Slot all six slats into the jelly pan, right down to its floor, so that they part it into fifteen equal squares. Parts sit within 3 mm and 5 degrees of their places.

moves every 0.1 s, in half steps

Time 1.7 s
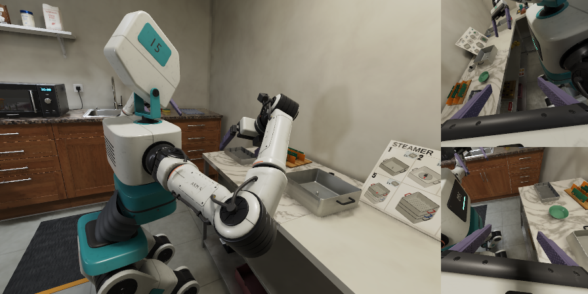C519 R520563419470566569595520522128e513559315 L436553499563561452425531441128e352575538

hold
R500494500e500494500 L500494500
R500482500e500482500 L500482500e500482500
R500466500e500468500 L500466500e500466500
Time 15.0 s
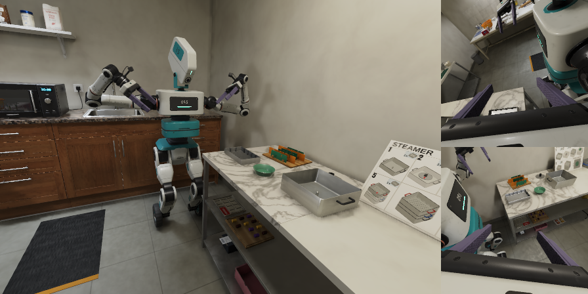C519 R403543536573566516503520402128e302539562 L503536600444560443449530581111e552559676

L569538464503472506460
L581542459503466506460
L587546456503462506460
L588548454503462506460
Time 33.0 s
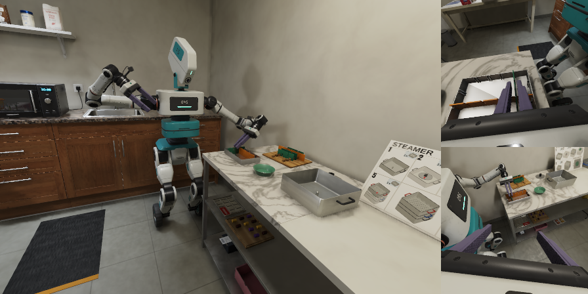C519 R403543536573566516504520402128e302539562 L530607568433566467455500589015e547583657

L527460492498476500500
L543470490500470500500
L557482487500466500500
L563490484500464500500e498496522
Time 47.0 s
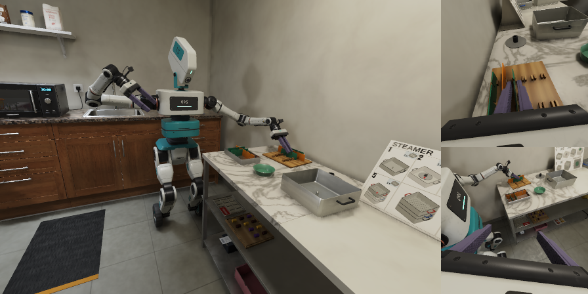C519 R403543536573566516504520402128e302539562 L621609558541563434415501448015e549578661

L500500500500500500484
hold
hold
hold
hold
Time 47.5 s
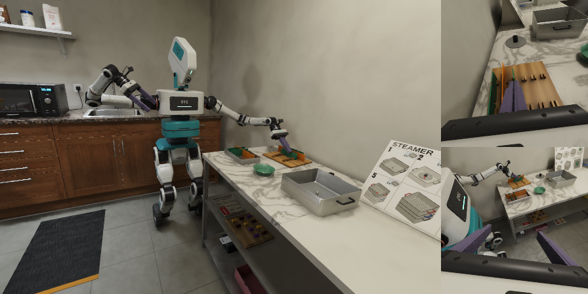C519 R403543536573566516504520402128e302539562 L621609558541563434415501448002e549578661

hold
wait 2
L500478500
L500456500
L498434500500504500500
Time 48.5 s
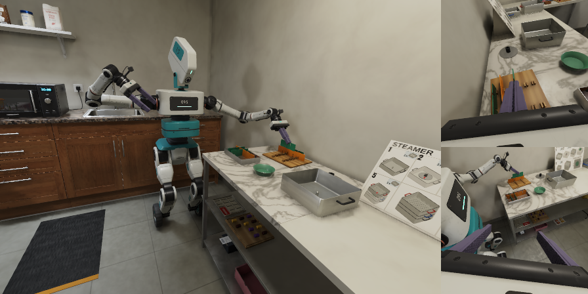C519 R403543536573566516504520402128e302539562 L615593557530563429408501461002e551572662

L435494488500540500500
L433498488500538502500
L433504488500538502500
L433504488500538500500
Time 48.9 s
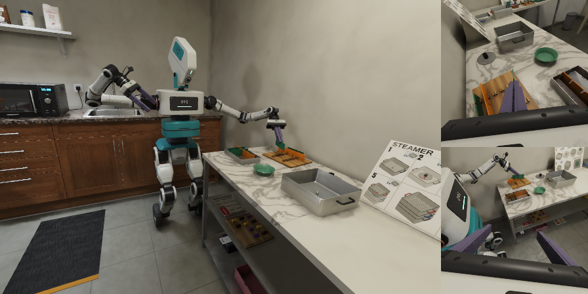C519 R403543536573566516504520402128e302539562 L600592554508564423401501490002e551573662

L433504490500538500500
L431504490500538502500
L431506490500540502500
L433504492500540500500
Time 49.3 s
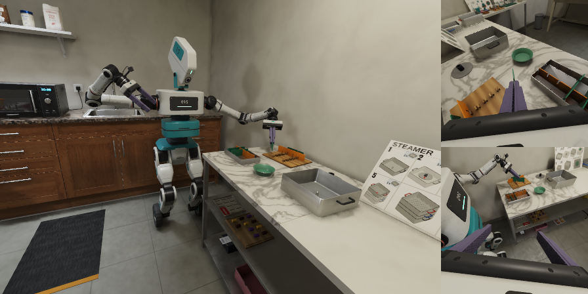C519 R403543536573566516503520402128e302539562 L585593552486563424402500519002e551574659

L433504492500538500500
L433504494500538502500
L433504494500538502500
L433504494500538500500
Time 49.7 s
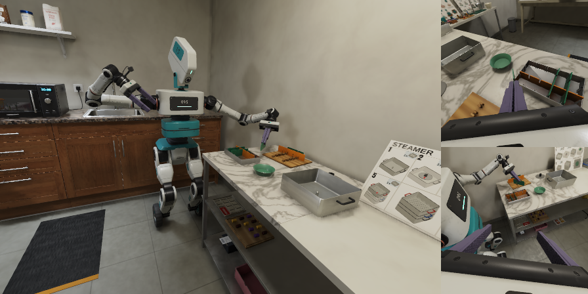C519 R403543536573566516503520402128e302539562 L572594550467563430410500543002e551575653

L433504494500538500500
L435504496500538500500e496508458
L435506496500538500500e494510454
L435506496500538500500
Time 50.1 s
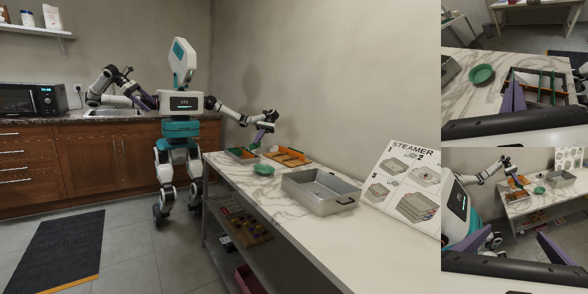C519 R403543536573566516504520402128e302539562 L556595549446563444428501570002e550577644

L435504496500536500500
L442502497500534500500
L450502498500530500500
L460502497500524500500
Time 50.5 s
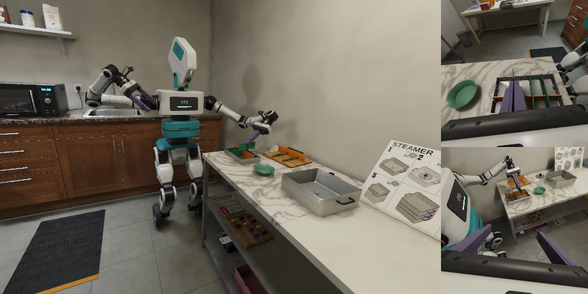C519 R403543536573566516504520402128e302539562 L543596548434563460448501586002e549577635

L472502498500518500500
L486500499e501494492
Le504494500
hold
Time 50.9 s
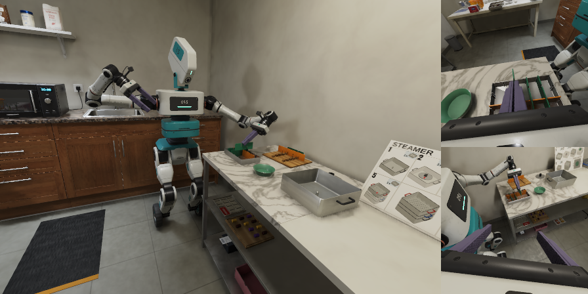C519 R403543536573566516504520402128e302539562 L539596548431563465456501590002e549576633

hold
L500510500502500500500
L500520498
L500524498
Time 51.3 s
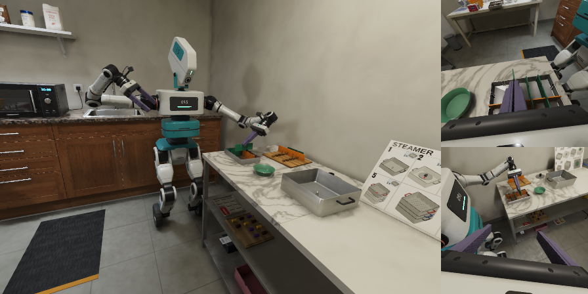C519 R403543536573566516504520402128e302539562 L539598548431563466456500590002e549576633

L500524498
L500524500
L500524500
L500524500
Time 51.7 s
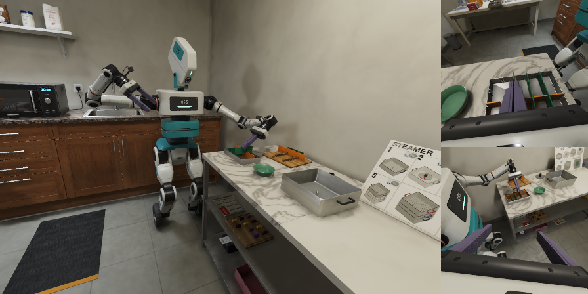C519 R403543536573566516504520402128e302539562 L539603548431563466456500590002e548578633

L500526500
L500526500
L500526500
L500522500
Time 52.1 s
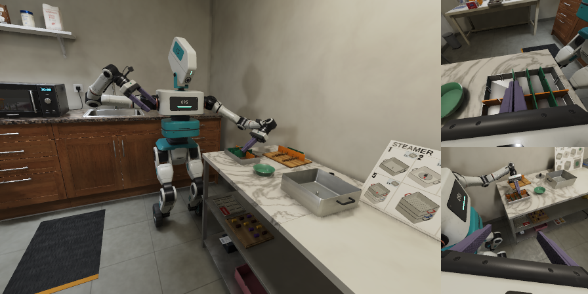C519 R403543536573566516504520402128e302539562 L539609548431563466456500590002e547580634

L500516500
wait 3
L500504500500500500514
hold
hold
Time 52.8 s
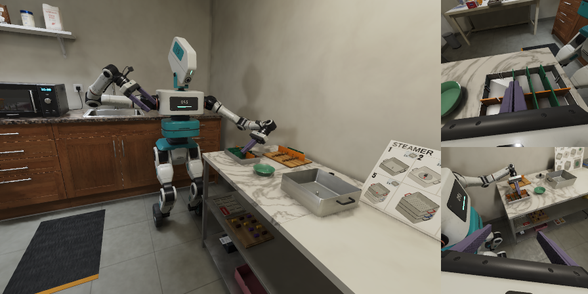C519 R403543536573566516504520402128e302539562 L539611548431563466456500590002e547580634

hold
hold
hold
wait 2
L500480500
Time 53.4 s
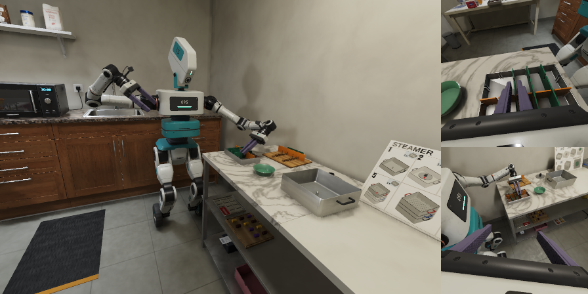C519 R403543536573566516503520402128e302539562 L539611548431563466456500590016e547580634

L502460502500498500500
L516452503500488500500
L532456503500478500500
L551468506500470500500
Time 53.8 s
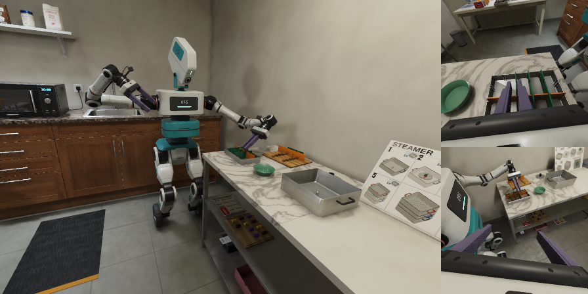C519 R403543536573566516504520402128e302539562 L543602548434564460448500585016e549578637

L563482509500466500500
L571492510498464500500
L573496510498464500500
L573498512498462500500
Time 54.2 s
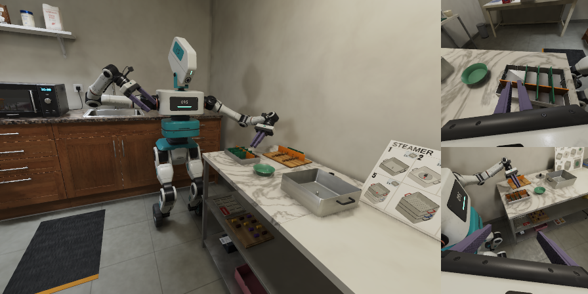C519 R403543536573566516504520402128e302539562 L558599550447563444427500569016e551576647

L573500512500462500500
L573500512500464500500e499498534
L575500512500464500500
L575502512500464500500
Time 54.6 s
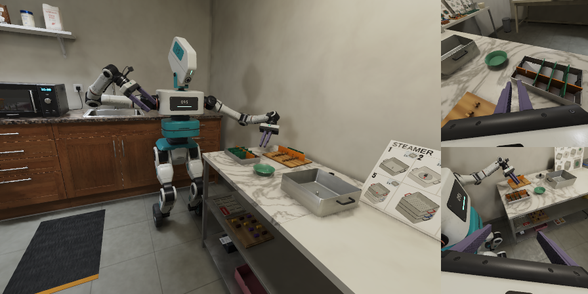C519 R403543536573566516504520402128e302539562 L574599553465563431411500546016e551575655

L575500514498464500500
L575500514500462500500
L576500516500462498500
L574500516500464498500
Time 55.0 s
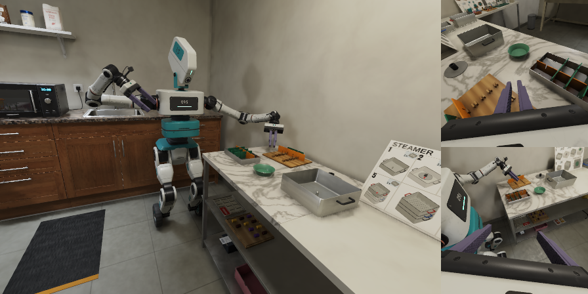C519 R403543536573566516504520402128e302539562 L591599556485563424402500519016e551573661

L576500516500464500500
L576500516500462500500
L576500517500462498500
L576500517500464498500e499500506
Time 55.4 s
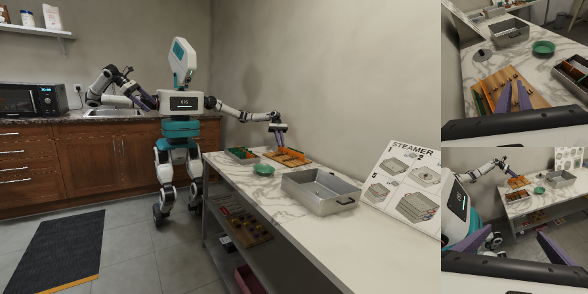C519 R403543536573566516504520402128e302539562 L607599559507563422400501492016e551571665

L576500517498464500500
L576500517498464500500
L574500520500464498500
L568500518500466498500
